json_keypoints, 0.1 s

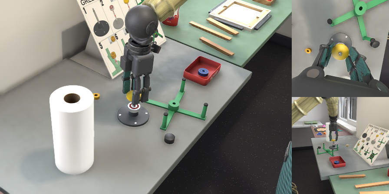R 650 -22 93, 0 0 -100, -82 58 0, 47. Camera 299 802 779, 28 -74 -62, -90 -42 9
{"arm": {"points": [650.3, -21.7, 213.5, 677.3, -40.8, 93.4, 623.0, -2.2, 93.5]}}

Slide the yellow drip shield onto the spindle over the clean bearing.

{"arm": {"points": [650.5, -21.9, 193.2, 675.2, -39.4, 73.2, 625.4, -4.1, 73.3]}}
